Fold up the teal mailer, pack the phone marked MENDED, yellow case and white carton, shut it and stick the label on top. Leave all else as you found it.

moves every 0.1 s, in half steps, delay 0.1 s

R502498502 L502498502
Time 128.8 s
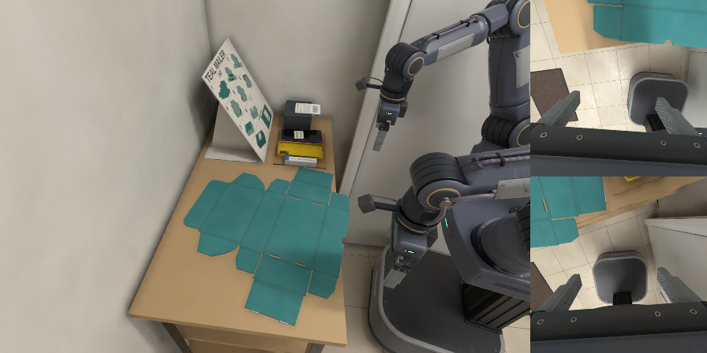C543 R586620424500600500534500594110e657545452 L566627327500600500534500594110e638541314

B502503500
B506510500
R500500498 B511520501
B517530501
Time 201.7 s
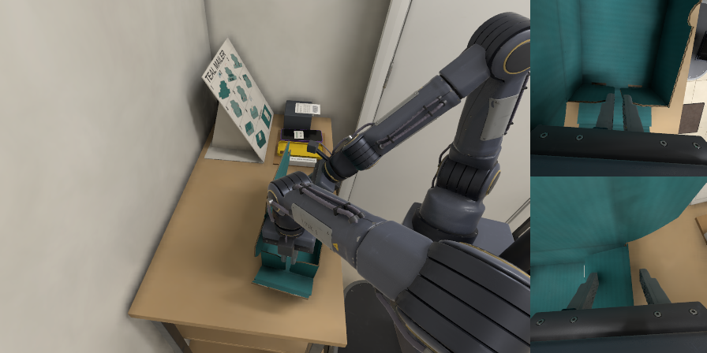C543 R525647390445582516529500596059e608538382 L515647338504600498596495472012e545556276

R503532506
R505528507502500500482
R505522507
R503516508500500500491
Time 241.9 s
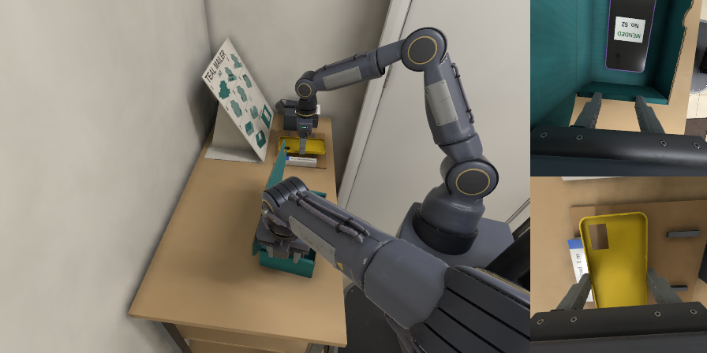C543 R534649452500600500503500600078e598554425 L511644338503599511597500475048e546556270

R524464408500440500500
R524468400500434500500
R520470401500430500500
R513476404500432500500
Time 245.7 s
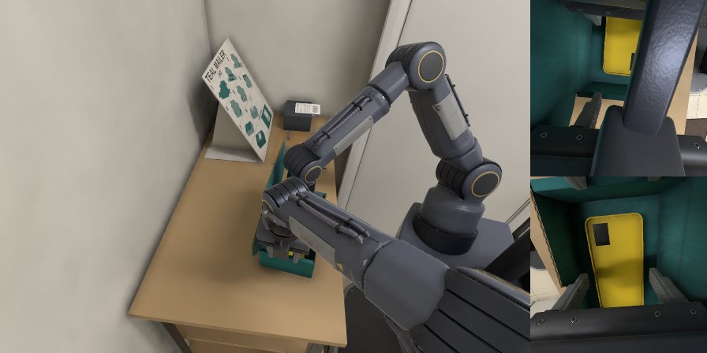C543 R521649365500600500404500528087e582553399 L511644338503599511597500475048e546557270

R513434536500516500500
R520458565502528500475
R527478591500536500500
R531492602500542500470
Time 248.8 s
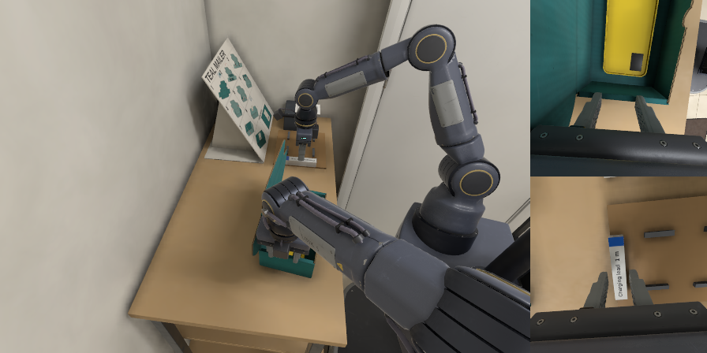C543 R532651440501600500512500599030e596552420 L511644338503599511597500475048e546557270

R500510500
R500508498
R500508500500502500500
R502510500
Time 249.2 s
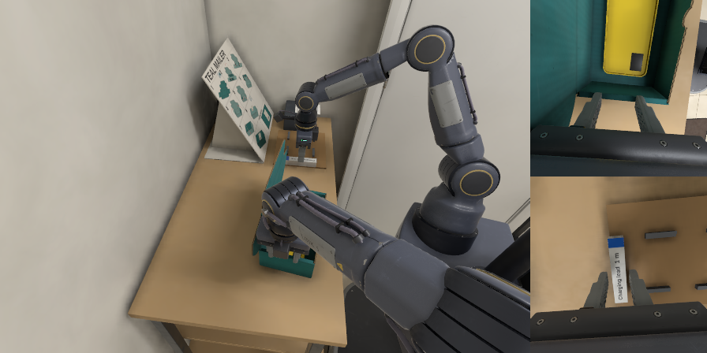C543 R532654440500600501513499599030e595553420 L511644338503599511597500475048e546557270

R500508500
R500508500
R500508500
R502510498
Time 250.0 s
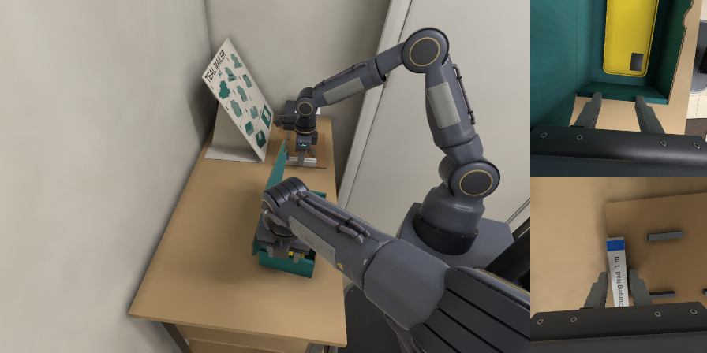C543 R532658440500600500513500599030e593554421 L511644338503599511597500475048e546557269

R500502500
R500500500500500502497
R500498498500500502496
R502498498500500500500
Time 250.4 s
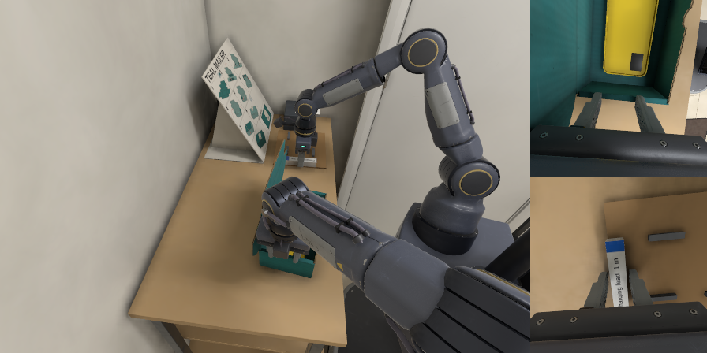C543 R532659440499600501513500599030e593554421 L511644338503599511597500475048e546557270

hold
hold
R500498500500500500497
hold
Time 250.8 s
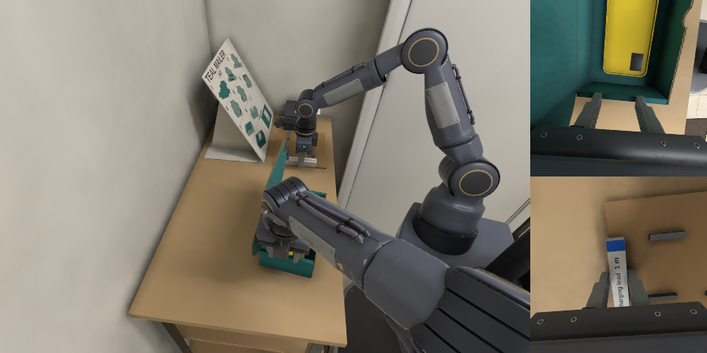C543 R532659440500600501513500599023e593554421 L511644338503599511597500475048e546557270

R500500500500500500497
hold
hold
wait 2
R503478495500496500500
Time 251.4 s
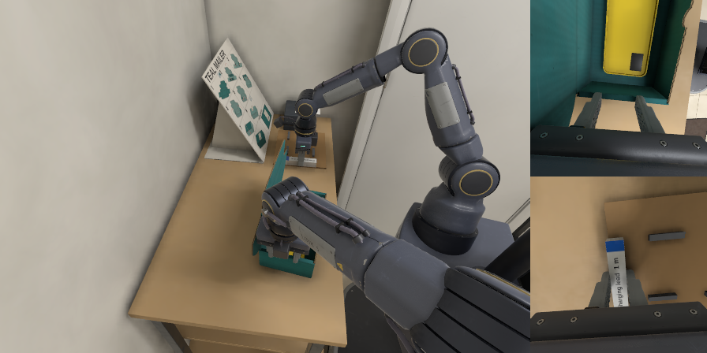C543 R532659440500600500513500599021e593554421 L511644338503599511597500475048e546557270

R506456491500488500500
R515442471500468500500
R524438453500448500500
R526442442500436500500
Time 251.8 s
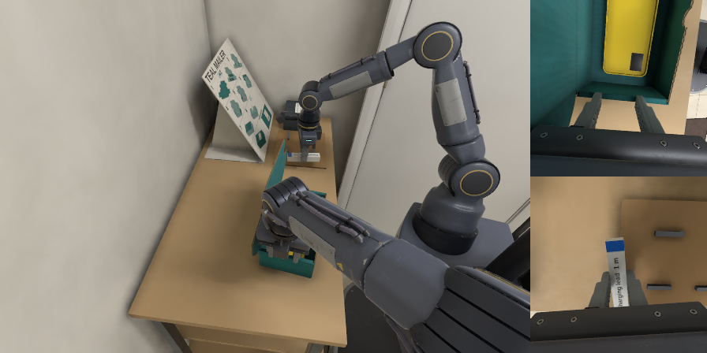C543 R535648434499600500491500600021e601549419 L511644338503599511597500475048e546557270

R526450440500430500500
R522462441500430500500
R515472436500428500500
R501482429500434500500
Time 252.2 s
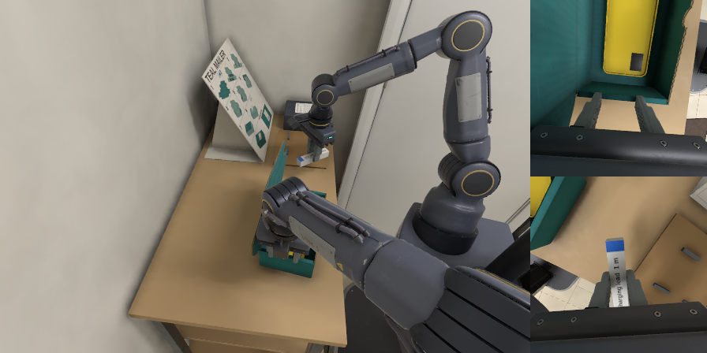C543 R539639421499600500441499581021e610545417 L511644338503599511597500475048e546557270

R489486417500440498500
R475490405500446498500
R464496395500452500500
R462498391500460500500
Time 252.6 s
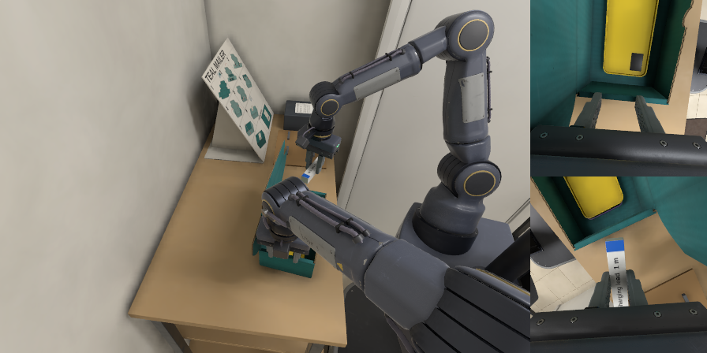C543 R535637401500600500413500550021e604545413 L511644338503599511597500475048e546557270

R462500393500466500500
R462504401500476500500
R464506405498482500500
R466508405498488500500
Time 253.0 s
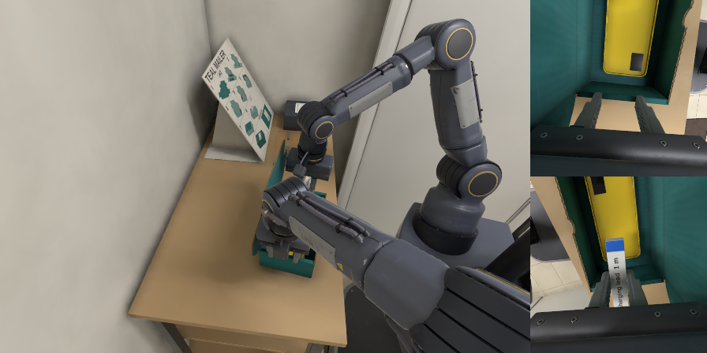C543 R526638378500600500405500531021e592548406 L511644338503599511597500475048e546557270

R470508414500492502500
R480506445
hold
R500498500498500500500
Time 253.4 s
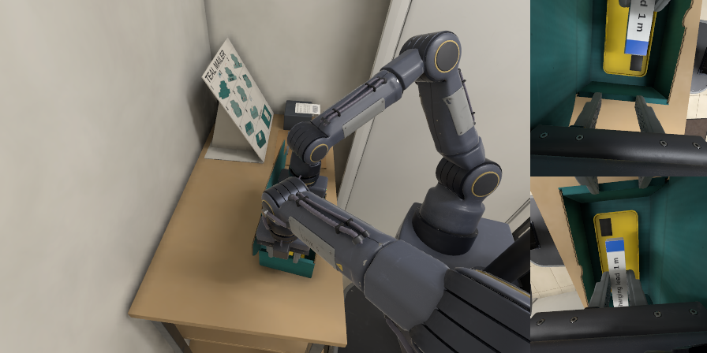C543 R522639366500600500404499527021e586551400 L511644338503599511597500475048e546557270

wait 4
R502500502
hold
hold
R500498502
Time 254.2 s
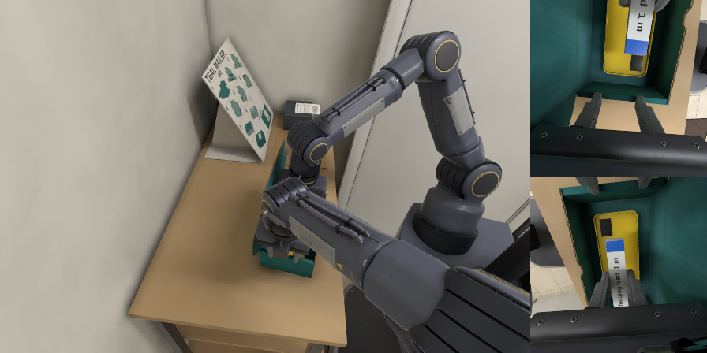C543 R522639367500600500404500527021e586551401 L511644338503599511597500475048e546557270

hold
hold
R499532496
R497566494
R497572496
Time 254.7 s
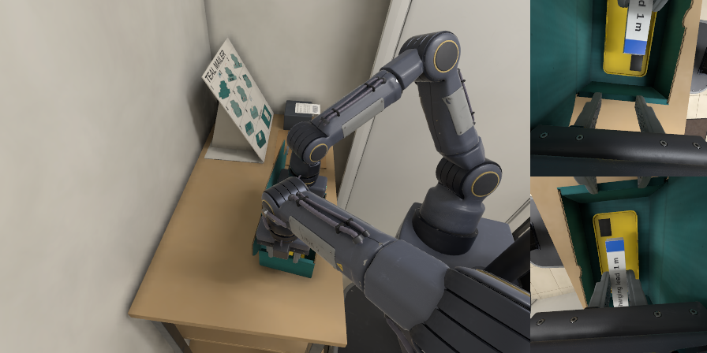C543 R522644366500600500404500527021e583553400 L511644338503599511597500475048e546557270

R500562498
R500546500
R500528500
R502512500
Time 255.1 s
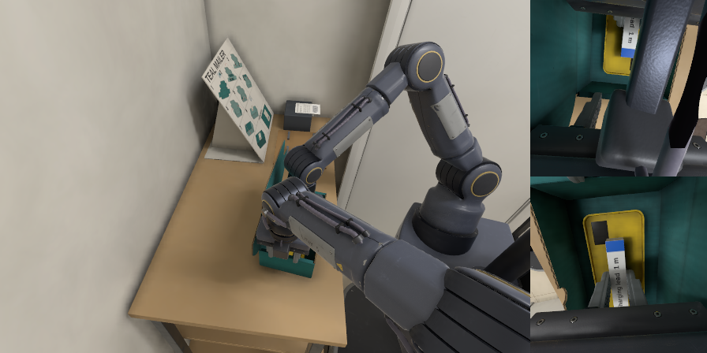C543 R521655366500600500404500527021e579556400 L511644338503599511597500475048e546557270

R502504500500500500514
hold
hold
hold
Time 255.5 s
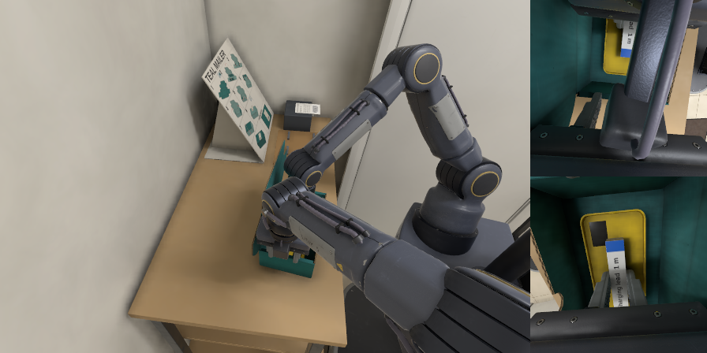C543 R521657366500600500404500527025e578556399 L511644338503599511597500475048e546557270

hold
hold
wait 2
R502468500
R502438502500500500497
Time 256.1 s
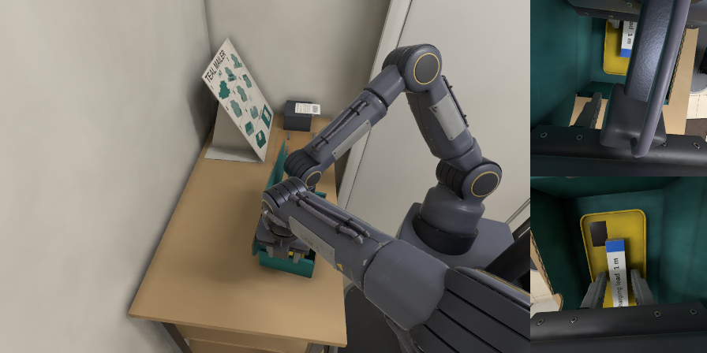C543 R521657366500600500404500527035e579555400 L511644338503599511597500475048e546557270

R504420509498500500500
R506420523496500501500
R514440554491500504500
R523470583483500505477
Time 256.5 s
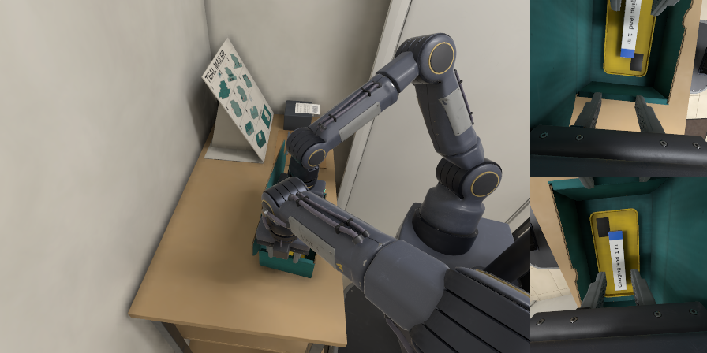C543 R522640369499600497404500527032e589550405 L511644338503599511597500475048e546557270

R529484602479500506500
R528488607479500506481
R519490606477500506500
R509492606477500506500
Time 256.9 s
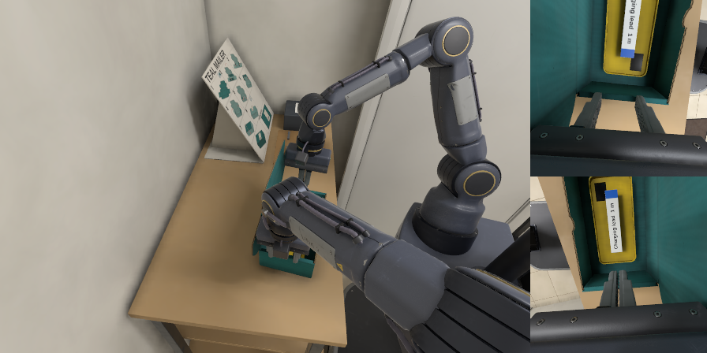C543 R528636392494598482404499527000e603549419 L511644338503599511597500475048e546557269

R489492608475500507500
R478494600477500506500
R481498564485500505500
hold
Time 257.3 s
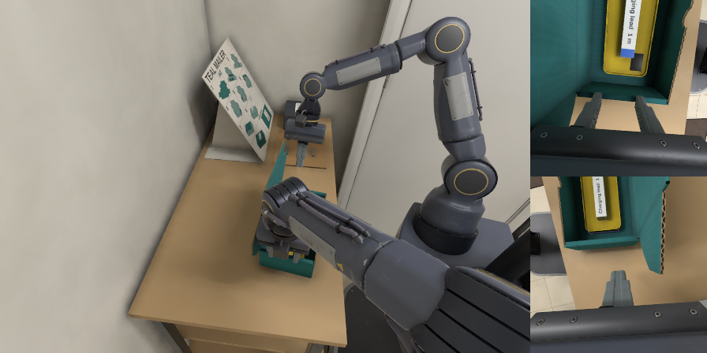C543 R525635414489593465404500528000e604553429 L511644338503599511597500475048e546557269

hold
hold
hold
hold
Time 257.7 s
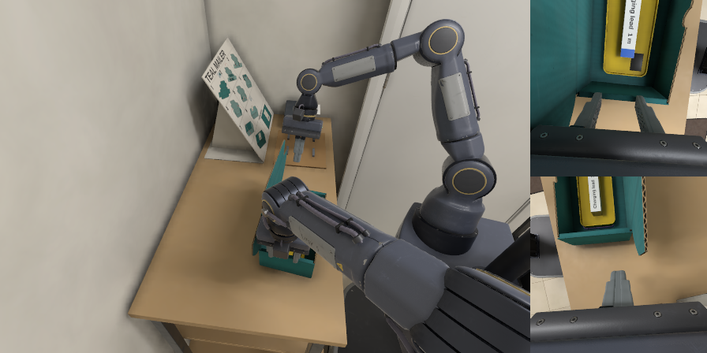C543 R525635414489592464404499528000e604554429 L511644338503599511597500475048e546557270

hold
hold
R500500498
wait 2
R502498498
R478498504
R433498514500500498500
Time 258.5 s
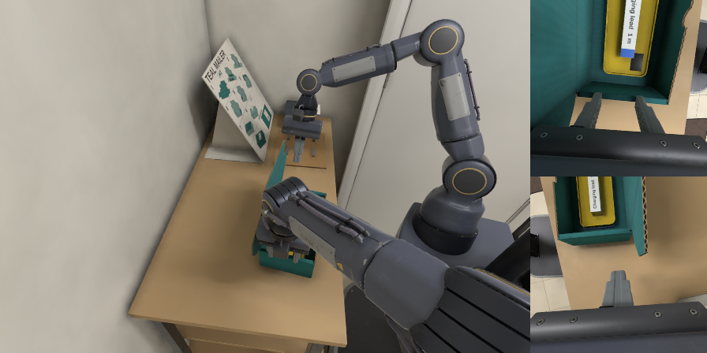C543 R523635414489593464404499528000e602554429 L511644338503599511597500475048e546557270

R416500507
R431500480
R465498462502500502500
R498498458505500505500
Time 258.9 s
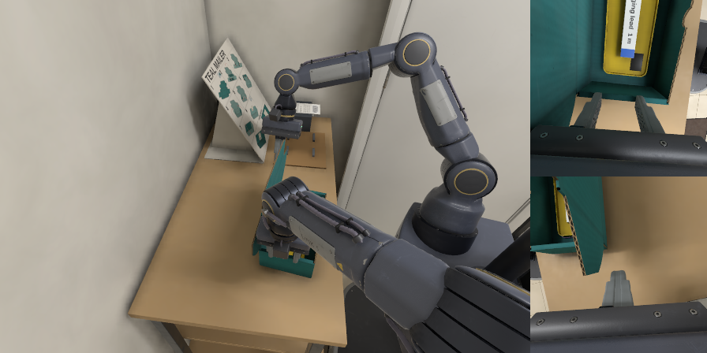C543 R509635412490593464404500527000e590561428 L511644338503599511597500475048e546556269

R524498465506502511500
R542498474506502513500
R549500479511504516500
R547500477518504519500
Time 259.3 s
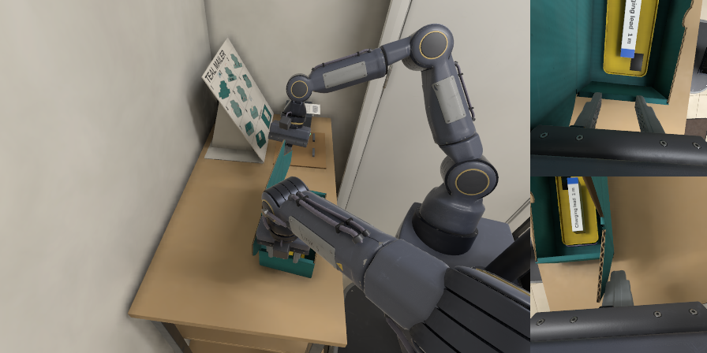C543 R516635406480593470405489529000e601553425 L511644338503599511597500474048e546557269

R539500470526506520500
R530500464534508520500
R518498456540506517500
R507498452539506511500
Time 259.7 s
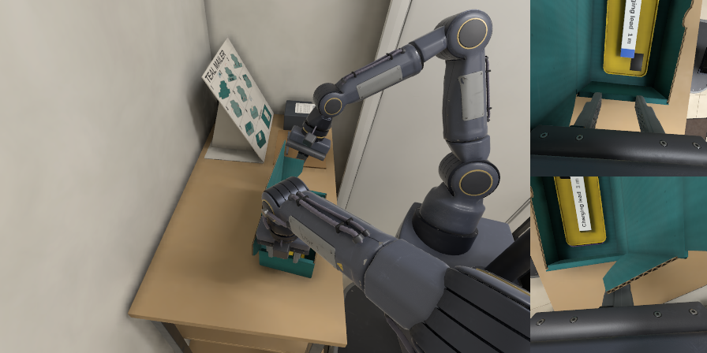C543 R522635399466594493409469528000e610544416 L511644339503599511597500474048e546557270

R495498452532506506500
R483498454521504504500
R474498460511502504500
R472498467505500507500
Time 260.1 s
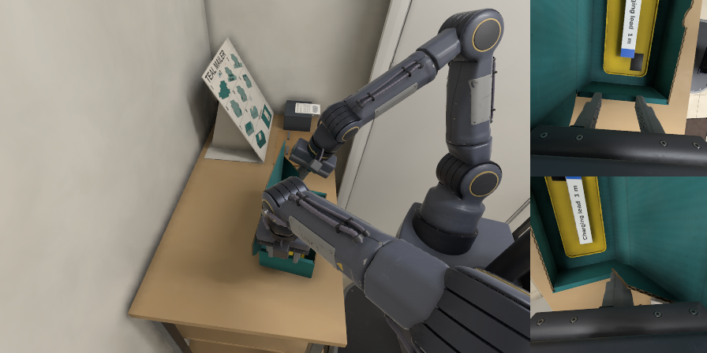C543 R520635390462592511412461525000e606543407 L511644338503599511597500474048e546557270

R468498471504500511500
R465500474504500513500
R470500483502500510500
hold
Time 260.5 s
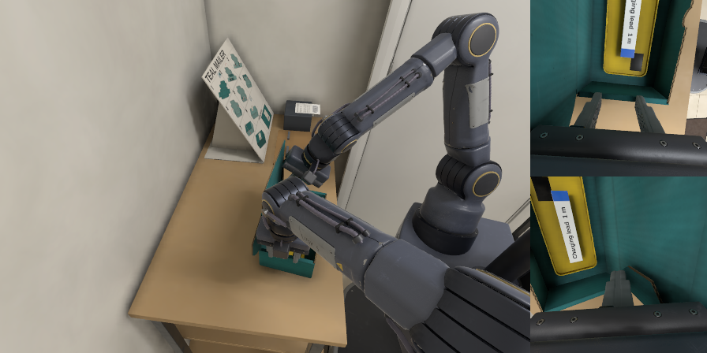C543 R513635385455589513415454524000e601543403 L511644338503599511597500474048e546557270

R496498499500500502500
hold
R500498498
hold
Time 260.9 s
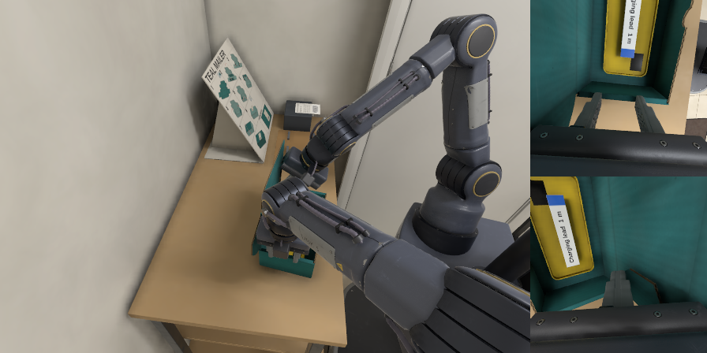C543 R513635384455588513415453524000e601543403 L511644339503599511597500475048e546557270

R510496490497498494500
R529492472494498481500
R550492462492492465500
R567494463491482453500
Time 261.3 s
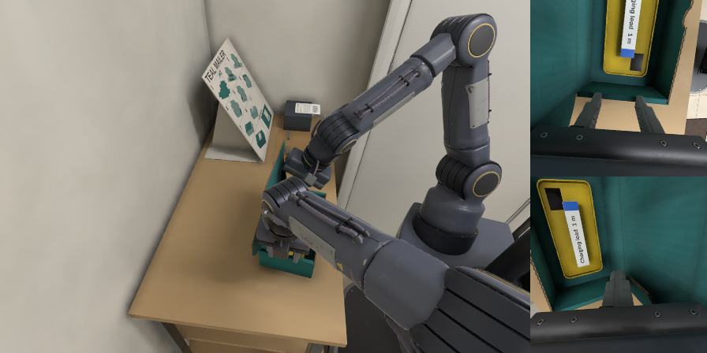C543 R518634379467594509409466523000e601543404 L511644339503599511597500475048e546557270

R563498476492476455525
R545502490494476467500
R525506502496480478540
R513508506497484486540
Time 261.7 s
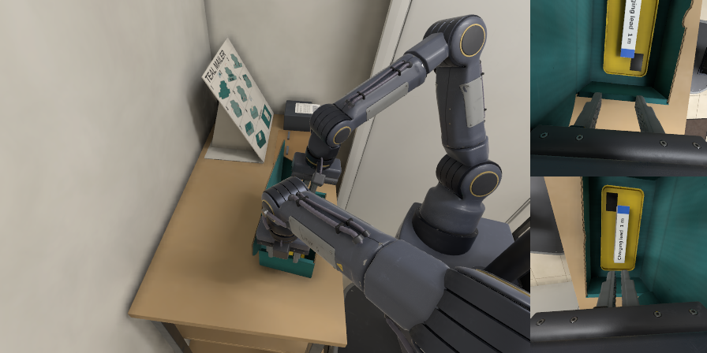C543 R528634377491600501401491508022e598545407 L511644339503599511597500475048e546557269

R508508509498484490540
R506508509499484492540
R505508507499486494540
R503512508501488494540
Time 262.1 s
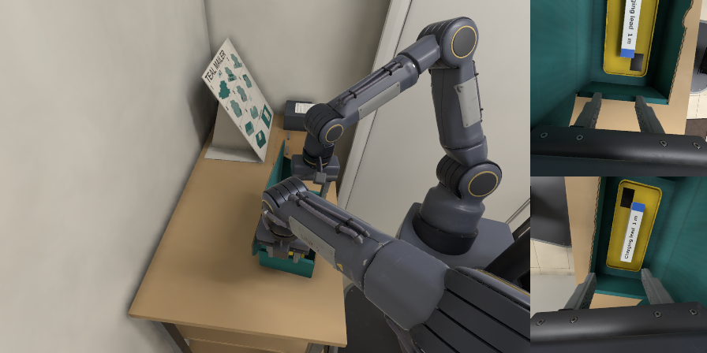C543 R529636378497600500400497497079e596547409 L511644339503599511597500475048e546557269

R499518506501492496531
R495524505500496498500
R495526505
R494530503
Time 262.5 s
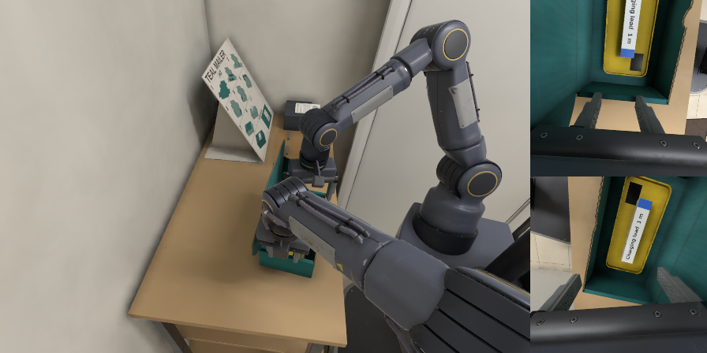C543 R529641379500600499400500493110e593549409 L511644339503599511597500475048e546557269

R496528501 L504504491504500499478
R498528500 L511478482515500495500
R504518499 L502458465523502494460
R504516499 L477456451527502493500
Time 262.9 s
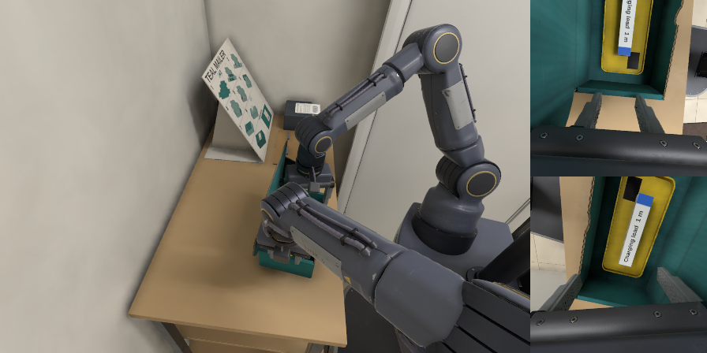C543 R528645380501600500400501493110e591550409 L512640335506598521596500474033e551555263

L451470444525502493467
L430482442521500494500
L441490454513500496500
L472496479
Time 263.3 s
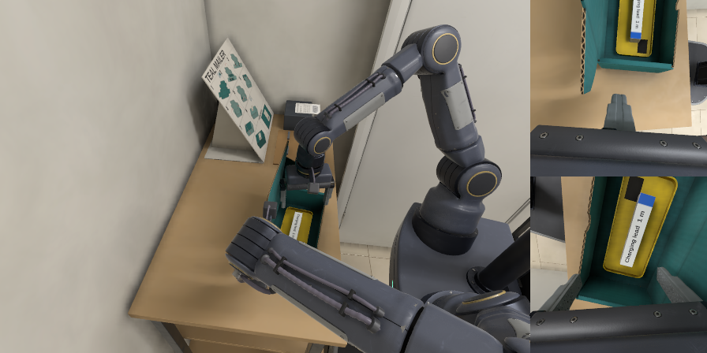C543 R528645380502600500400502493110e590551409 L499635323511593536596499473000e551559254

hold
R502514500 L502498502
hold
L477500510
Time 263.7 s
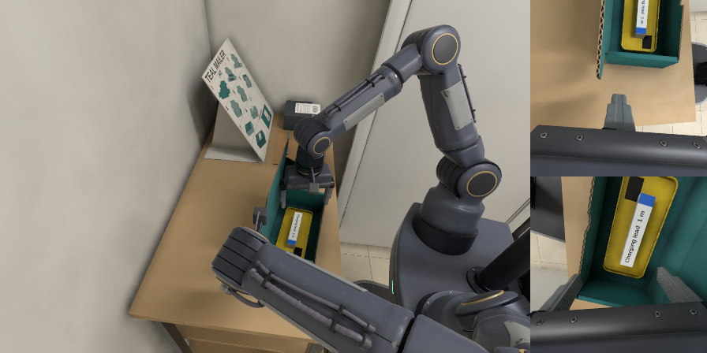C543 R528645380502600500400502493110e590551409 L499635322511593536596499473000e551559254

L436498528500500502500
L429498546
L466500559500500502500
L505498552501498506500
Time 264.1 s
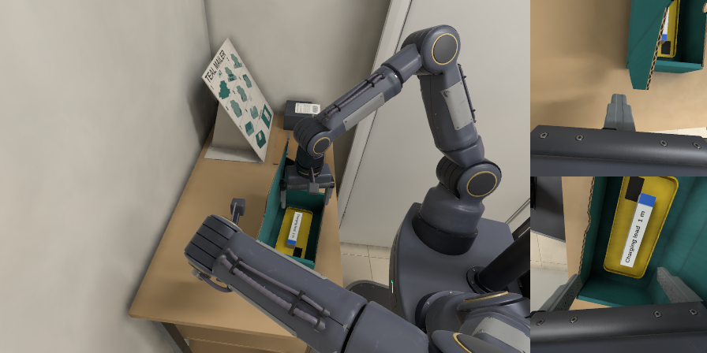C543 R528645380502600500400502493110e590551409 L487635331510593536596500473000e541565261

L534496528500498512500
L552498505501498516500
L558500494500496520500e560458475
L558500497495494527500
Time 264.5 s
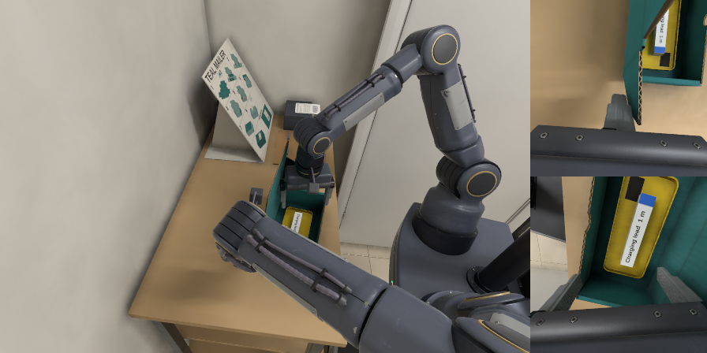C543 R528645380502600500400502493109e590551409 L495635334501593536596509474000e546560260

R500514500499500506500 L556498506486494537500
L548498520479494538500
L540498531472492536500
L530498543473492529500
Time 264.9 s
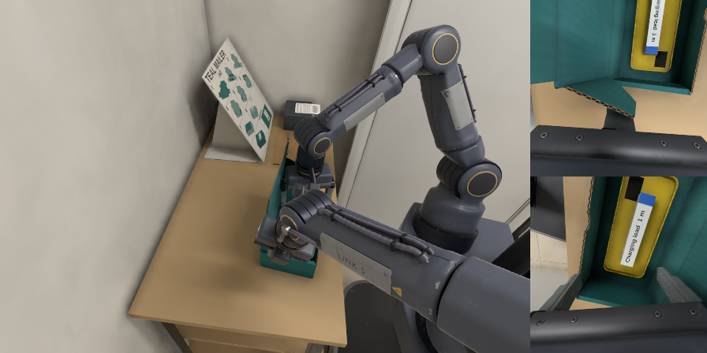C543 R528645379502600500400502492110e590551409 L505635336475594525592531477000e560549262

L517498550479494520500
L506498554488498512500
L497498551496500511500
L490498547502500512500
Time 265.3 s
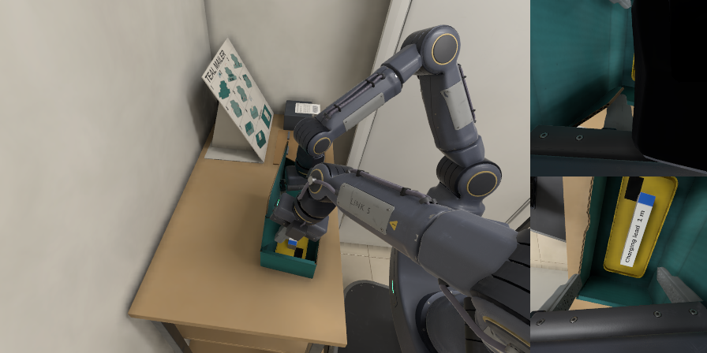C543 R528645380502600500400502492110e590551409 L508635346462592511588540475000e558547273

L484498544504500513500
L484498533504500511500
hold
L499498504
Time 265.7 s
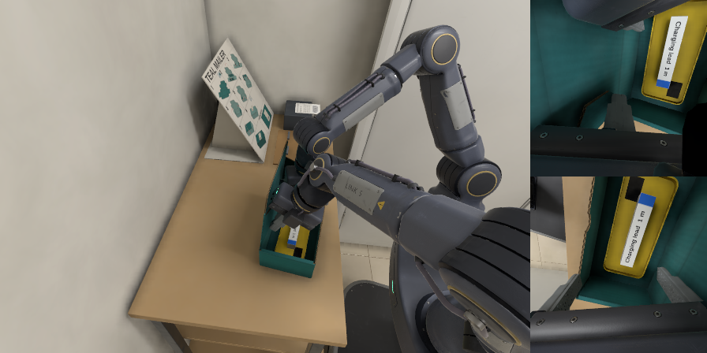C543 R528645380503600500400502492110e590551409 L505635354454588513585548476000e554548279

hold
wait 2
R506494497499506506485 L526492507497498486500
R513476496499512506463 L551480513495492472500
R525468493497518507500 L556458508501472471500
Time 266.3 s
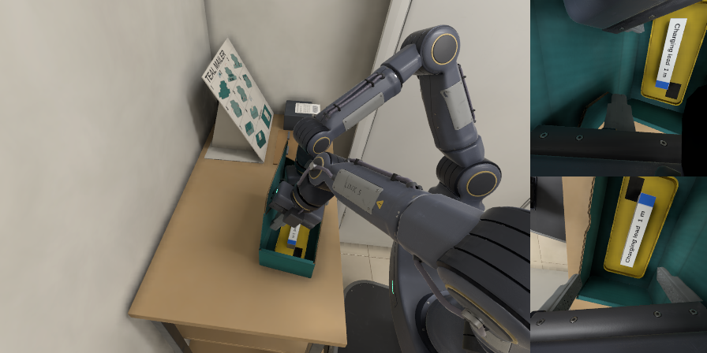C543 R529644379502600499400502495110e592549409 L508634355460591511588541477000e554549280

R535472494493524505460 L553440499508452476500
R544484494487528504460 L545430492511440480500
R549490499482530503460 L543424490513434479500
R547494510480528504460 L537426489515432481500
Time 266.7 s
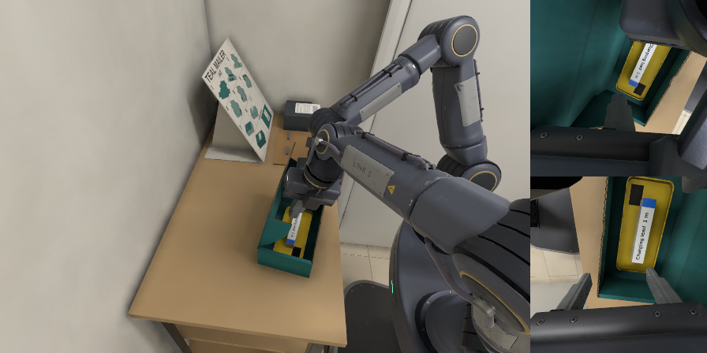C543 R536639378498600492401499514064e603545412 L519621355474596505596525513000e560545279

R540496521478522504460 L527430491514432485500
R530498541473512507464 L516434497514434489500
R519500558469504508471 L508434501515432493500e512494498
R491510552477500506500 L500436500515430495500
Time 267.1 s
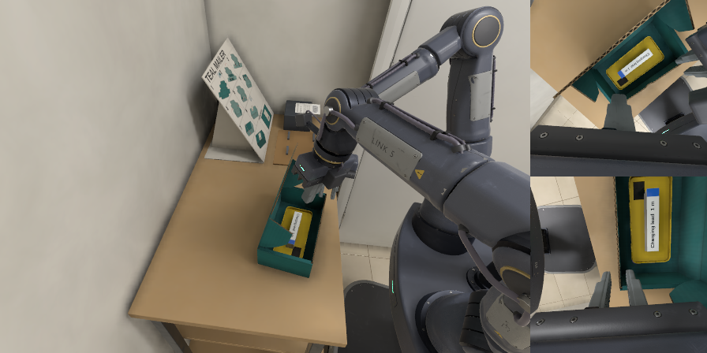C543 R543638383493597478404499527014e613543416 L523608353481598505582513555000e564543278

R468520534488500502500 L486442503514430499500
R470524516496500501500 L461452509517430503500
R489522504 L446468514518438507500
R496522499 L461482509511462506500
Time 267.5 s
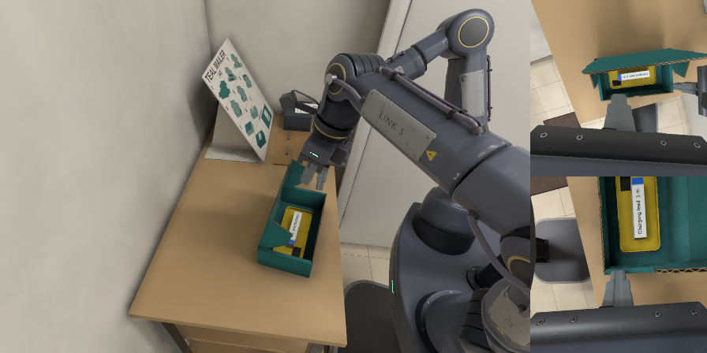C543 R539642391490594466404500527000e611546421 L519595355479598506543504590000e565542280

R498522498
R500514500
hold
R500514500 L500500500500500500500
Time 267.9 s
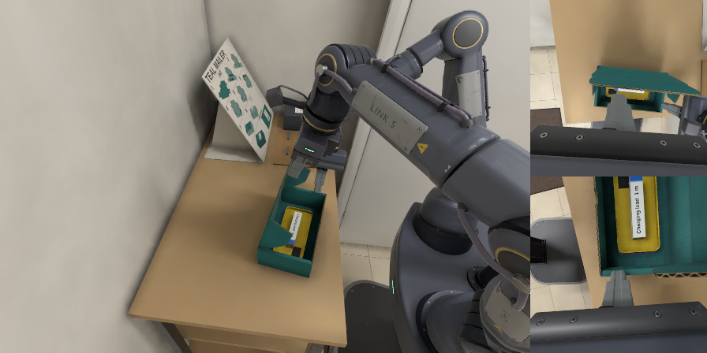C543 R539644391490594466404499527000e609547422 L515593356475597507528500596000e564543282

L500500500
L498502500500500502500
L483514505504502513500
L471526509509504525500
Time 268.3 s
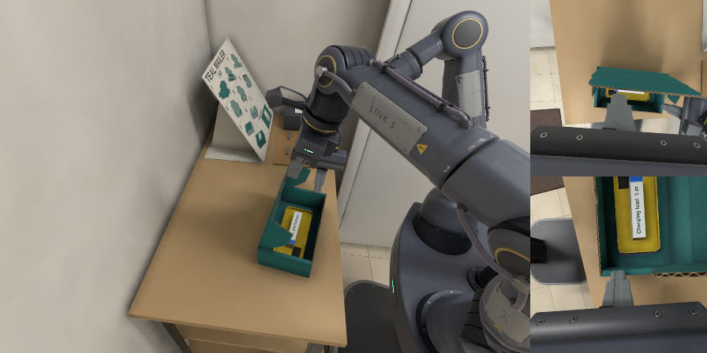C543 R539644391490593466404499527000e609547422 L513594356471595508528500596000e564543282

L485524505507504525500
L506516499506502519500
L521512494507500517500
L527514493508500521500
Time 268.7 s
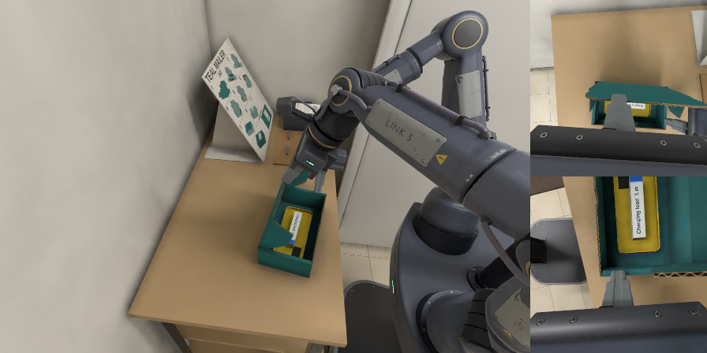C543 R539644391490593466404499527000e609547422 L513598356456589514529500596000e570541277

L525518493506500519500
L525522493505500515500
L525528493504500511500
L523534494501500508500
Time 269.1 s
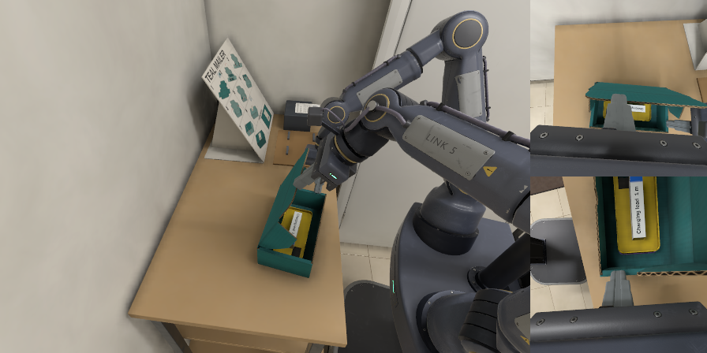C543 R539644391490593466404499527000e609547422 L518600355445582517529500596000e575540273

L521542494501500506500
L519548494
L514558497500500500500
L512558500
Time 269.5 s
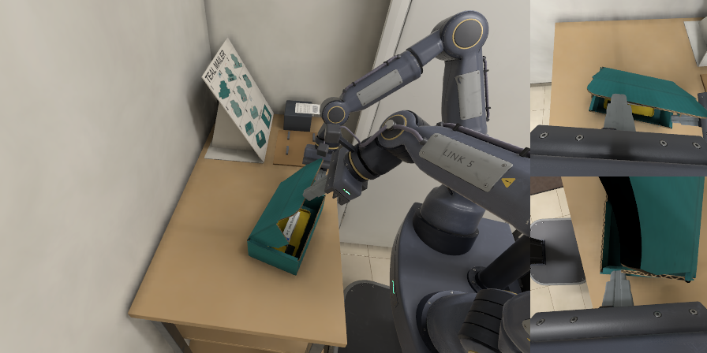C543 R538644391489593466404499528000e609547422 L523607353442579518529500596000e579539271

L509560502500502502500
L501556504502502502500
L497540507502502498500
L497518507499500492500
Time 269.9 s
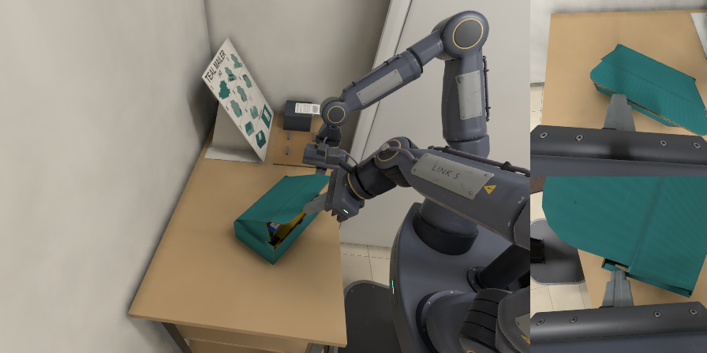C543 R538645392489594467404498528000e610547422 L523619352441579518529500596000e576539274

L497478507494500481500
L499442506490500467500
L493422505485500452500
L485422509482506444510
